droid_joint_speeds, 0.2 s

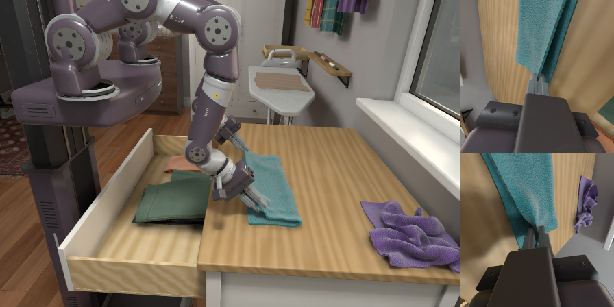R joints -3 56 42 99 0 -62 -90, 461 -166 199, 71 4 -70, 70 3 71, 11. L joints -1 54 48 102 0 -69 -86, 419 183 198, 71 -1 -71, -71 -6 -70, 3. Torso joints 831. Base. Camera 404 -870 680, -3 90 -43, 100 5 3

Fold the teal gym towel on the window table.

[0.00, 0.15, 0.08, -0.11, -0.01, -0.20, 0.01, 0.94, -0.02, 0.14, 0.07, -0.10, 0.03, -0.16, -0.01, 1.00, 0.000, 0.000, 0.000, 0.00]
